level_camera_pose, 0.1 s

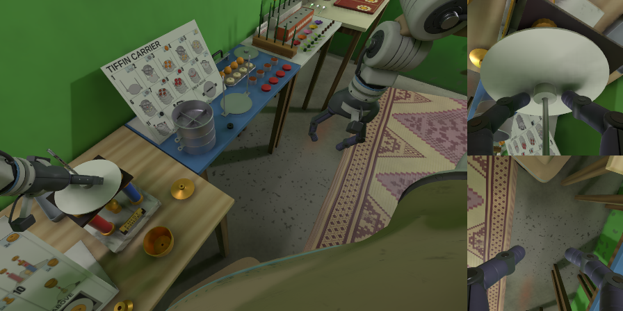R 234 402 337, -9 100 2, -91 -9 40, 45, tips 0 -31 146, 0 31 147. L -339 423 237, 2 89 45, -100 1 3, 35, tips 0 27 145, 0 -25 146. Base. Camera 623, 0 81 59, 100 0 0
R559601334491600502409491540045t500500500i500500500 L415606309502589545400501503035t500500500i500500500 B500500500

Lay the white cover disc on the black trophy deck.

L415606309502589545400501503036t500500501
